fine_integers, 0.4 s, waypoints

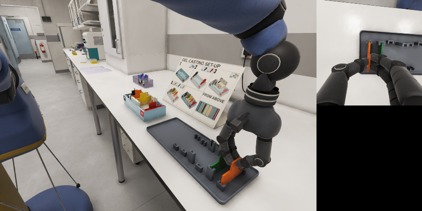R 567 -844 86, 0 6 -100, 13 99 6, 0, tips 0 -11 176, 15 10 177, -15 10 178. Base. Camera 199 -951 397, 58 70 -42, 77 -64 -1
56679,-84371,8566,1991,31332,888,0,0,-1137,17570,1517,1032,17746,-1517,1036,17755,0,0,0

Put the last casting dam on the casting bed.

56879,-83291,15242,1985,31331,887,0,0,558,16677,1517,-273,17135,-1517,-348,17131,-2,-6,-3
